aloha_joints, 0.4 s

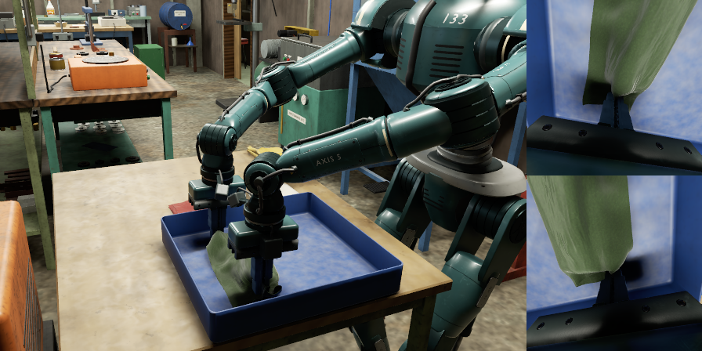R joints 65 11 -78 55 65 -80 -44, 565 -87 25, 3 -1 -100, 100 -5 3, 3. L joints 80 17 -108 59 91 -65 -51, 568 128 29, 4 1 -100, -100 8 -3, 4. Torso joints 440. Base. Camera 891 757 518, -43 -83 -37, -89 45 2
[1.392, 0.295, -1.894, 1.029, 1.584, -1.141, -0.890, 0.03, 1.130, 0.198, -1.362, 0.954, 1.126, -1.402, -0.772, 0.03, 0.440, 0.000, 0.000, 0.000]

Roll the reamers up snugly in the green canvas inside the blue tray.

[1.407, 0.314, -1.884, 1.058, 1.590, -1.159, -0.886, 0.03, 1.141, 0.213, -1.351, 0.992, 1.138, -1.437, -0.749, 0.03, 0.440, 0.000, 0.000, 0.000]
